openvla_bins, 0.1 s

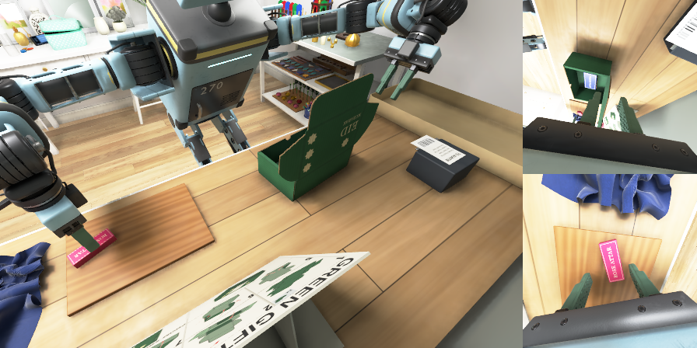R -374 129 501, 3 72 69, -78 -41 46, 66. L 332 -215 625, -42 83 35, 61 55 -57, 32. Base. Camera 503, -2 -72 -69

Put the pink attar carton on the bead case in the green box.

127 133 132 128 129 128 153 128 128 128 128 128 128 74 128 128 128
